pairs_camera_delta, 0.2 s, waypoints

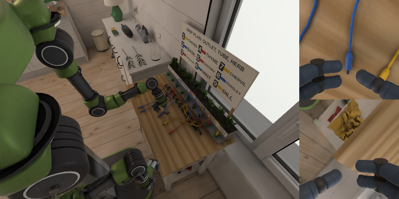R 26 354 703, 40 25 88, 16 -97 20, 18, tips 0 -18 129, 12 17 130, -12 17 131. L 74 88 976, 4 68 73, 74 47 -48, 17, tips 0 18 130, 12 -17 131, -12 -17 131. Base. Camera 1608, -9 -64 -77

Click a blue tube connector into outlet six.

R: position x=+0 y=+0 z=+0 thumb thumb_x=+0 thumb_y=+0 thumb_z=+0 index index_x=+0 index_y=+0 index_z=+0 middle middle_x=+0 middle_y=-1 middle_z=+0 | L: position x=+2 y=+12 z=+22 rotation rx=+0.9 ry=+1.7 rz=+1.0 grip=-1 thumb thumb_x=+0 thumb_y=+0 thumb_z=+0 index index_x=+0 index_y=+0 index_z=+0 middle middle_x=+0 middle_y=+0 middle_z=+0 | base forward=+0 left=+0 turn_left=+0.0
